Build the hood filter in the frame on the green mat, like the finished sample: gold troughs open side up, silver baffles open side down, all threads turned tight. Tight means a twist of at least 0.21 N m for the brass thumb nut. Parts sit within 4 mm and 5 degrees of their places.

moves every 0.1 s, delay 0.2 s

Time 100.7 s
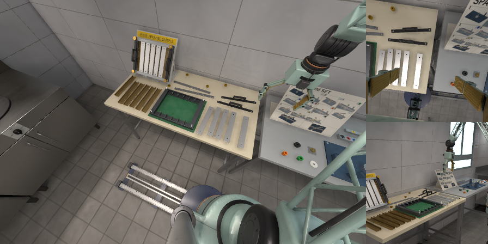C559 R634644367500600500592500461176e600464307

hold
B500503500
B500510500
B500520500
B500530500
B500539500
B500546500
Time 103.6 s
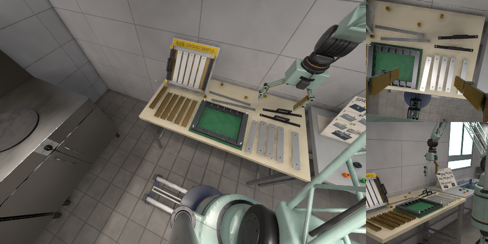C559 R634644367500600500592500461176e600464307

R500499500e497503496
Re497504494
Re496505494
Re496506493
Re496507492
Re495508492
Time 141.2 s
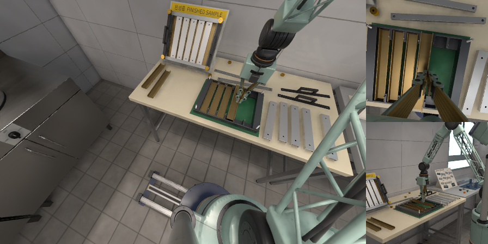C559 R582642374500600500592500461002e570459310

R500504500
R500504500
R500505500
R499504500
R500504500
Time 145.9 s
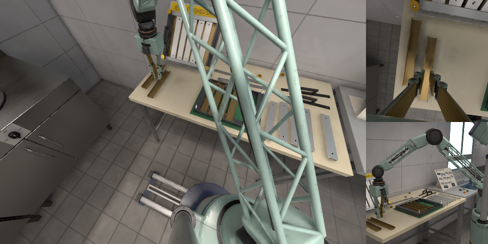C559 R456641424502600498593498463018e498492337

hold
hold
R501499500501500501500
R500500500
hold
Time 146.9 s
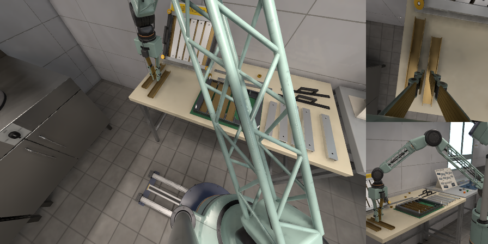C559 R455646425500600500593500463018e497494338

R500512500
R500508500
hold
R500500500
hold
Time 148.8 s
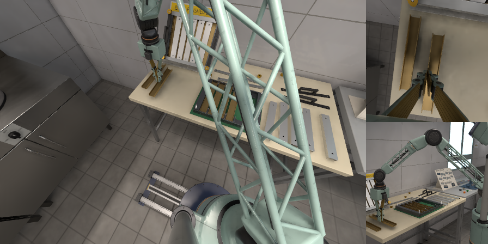C559 R463646422500600501593500463002e504488335

R551488479
R550488479
R550488480
R551488480
R551488480498502498500
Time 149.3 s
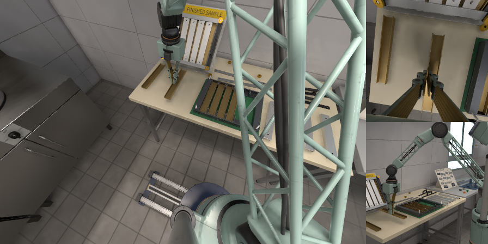C559 R490639411499600501593502463002e520474326

R550488480498503498500
R551490479
R551492479
R551495480
R552498480
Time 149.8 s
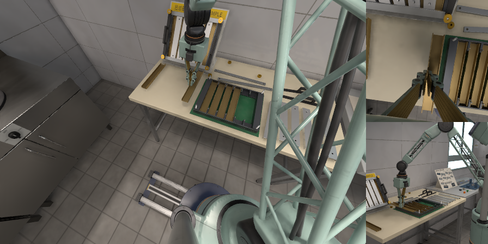C559 R517634400499600501592501461002e536464317

R552501480
R552502479
R551503479
R551503479
R551504480499500498500
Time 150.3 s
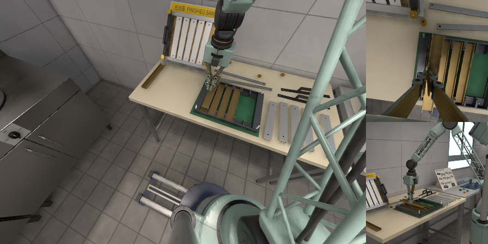C559 R545634388499600500592501461002e551459311

R552504480
R552504480
R552503479
R551504480
R549504480
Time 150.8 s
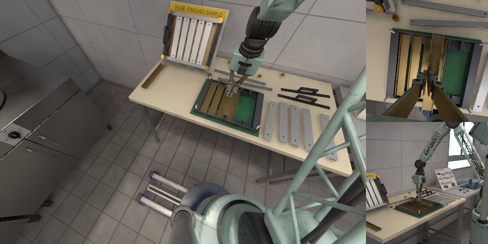C559 R573636377498600501592502461002e566456306

R543505483
R536505486
R524507491
R513509496
R505508499
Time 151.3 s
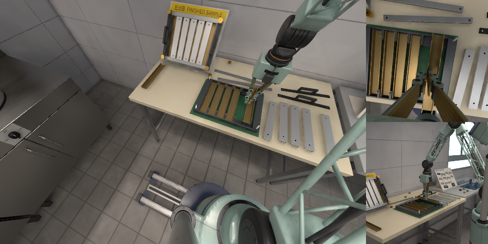C559 R595638368498600501592502461002e577456304

hold
R500500500
hold
hold
R500501500
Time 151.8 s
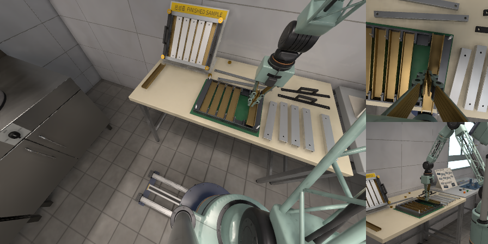C559 R597641367500600500592500461002e578457305

R500502500
R500503500
R500504500
R500505501
R500505500
R500504500
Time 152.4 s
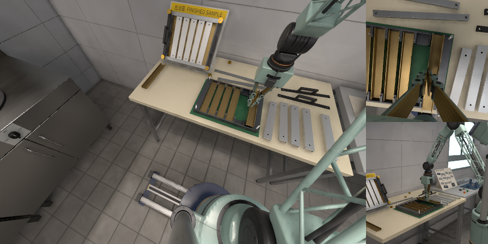C559 R597642367500600500592500461002e579458307

R500504500
R500504500
R500504500
R500504500
R500504500
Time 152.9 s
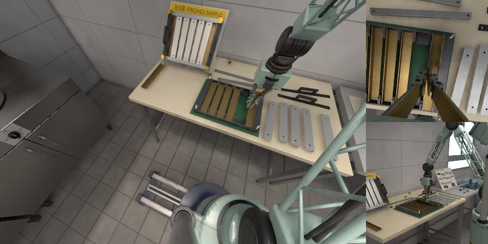C559 R597645367500600500592500461002e579460309

R500504500
R500505500
R500505500
R500505500
R500503500500500500510
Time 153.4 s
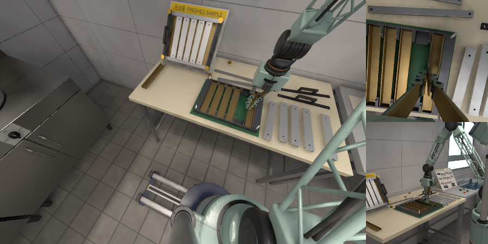C559 R597648367500600500592500461002e580461311

R500502500500500500509
hold
hold
hold
hold
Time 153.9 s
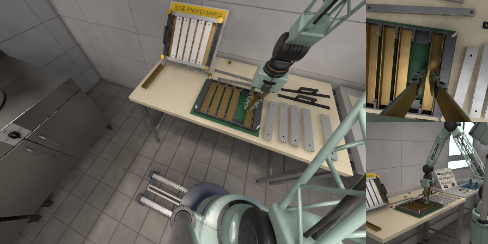C559 R597649367500600500592500461016e580462312

hold
hold
R500488500
R498476501
R489469505
R478471512500500500533
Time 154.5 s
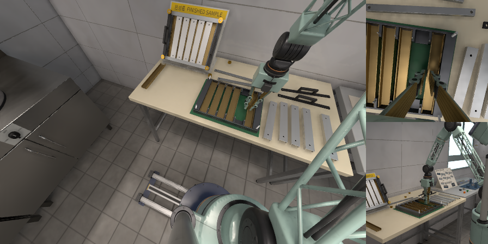C559 R597646367500600500592500461015e579459308

R464480518
R455489522
R451496526
R451496525
R451497525
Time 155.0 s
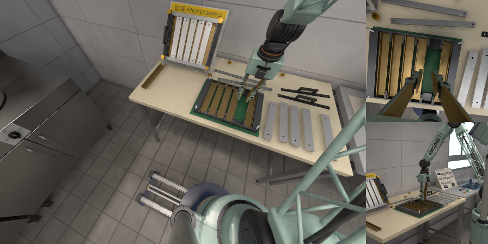C559 R581635376501600500592499461046e566456306

R451497525
R450497525501501502500
R450498525501502502500
R450499524
R451499525
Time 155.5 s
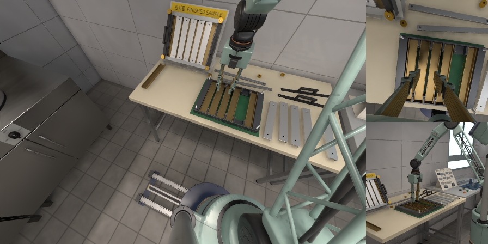C559 R555632389502600499592498460048e551460312

R451500525
R450501526
R450502525
R450502525
R451502525
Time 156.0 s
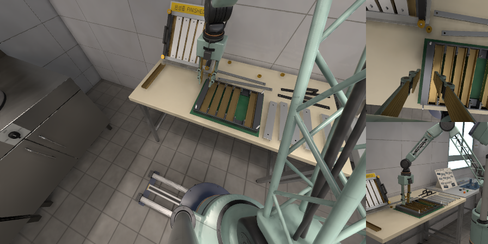C559 R528632403502600499591498459048e538466320

R451503525501501502500
R450504526
R450505525
R451504525
R452505525
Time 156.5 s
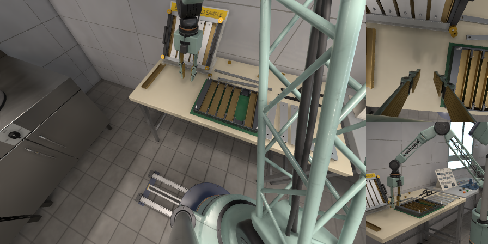C559 R502633416502600499591498458048e523475329

R451506525
R451507526
R451508526
R451508525
R452508524
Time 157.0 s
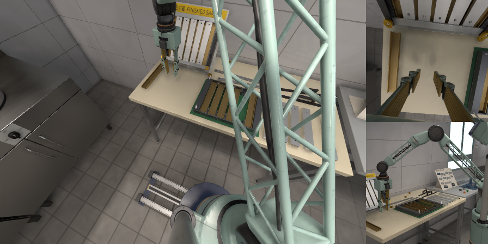C559 R476635429502600498591498458048e508489338

R454509523
R460509521
R467510518
R478511512
R488513506
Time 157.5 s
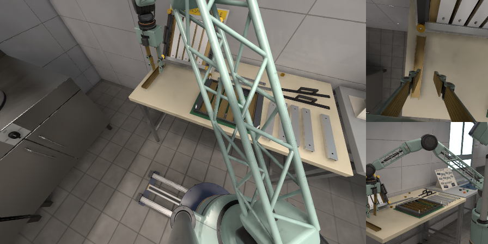C559 R452639441502600498591498458048e495505346

R495508503
R499504501
R500501500
hold
R500501500
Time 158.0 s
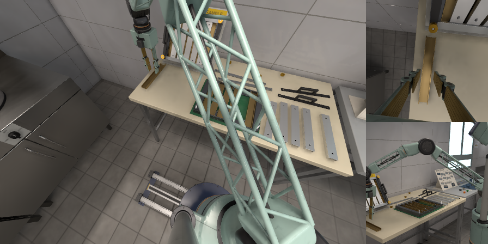C559 R447643444501600499591499458048e493508348

R500506501
R500512501
R500514501
R500512500
R500508500
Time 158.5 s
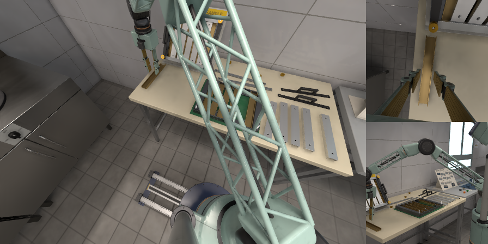C559 R447646444500600500591499458048e493510349

R500506500
R500503500
hold
R500500500
R500500500500500500478
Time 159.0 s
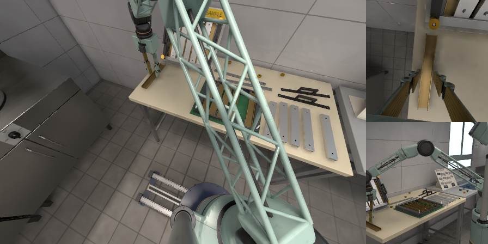C559 R447650444500600500591500458048e493511349

hold
R500500500
hold
hold
hold
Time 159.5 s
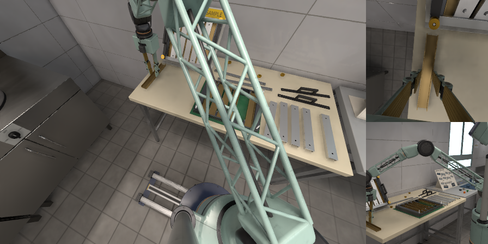C559 R447650444500600500591500458039e493511349

R500495500
R500490500
R500485500
R499485499
R496487492
R494490485
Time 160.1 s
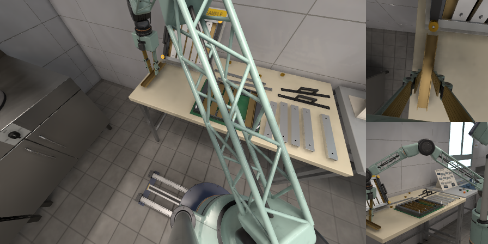C559 R447644444500600500591500458039e493509348

R494489486
R498485491
R510487491
R522493489
R535493485
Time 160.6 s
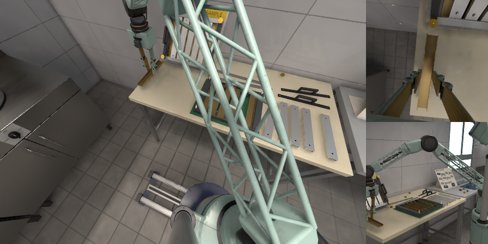C559 R447638438501600500591499458039e494501343

R544491480
R549490477
R550491476
R550493476
R550493476
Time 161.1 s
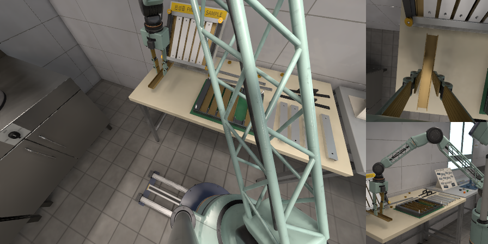C559 R470635427499600502591502458039e508485334

R550494477
R551494477
R551495477498498498500
R551496476498497498500
R550497476
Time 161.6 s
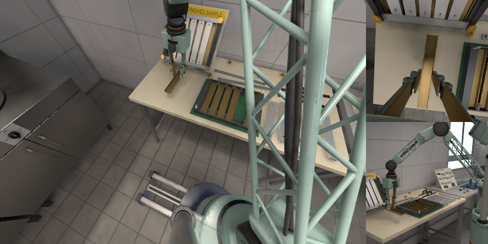C559 R497632414499600501591502459039e523472325

R551497477
R551498477
R551498476
R551499477
R551499477
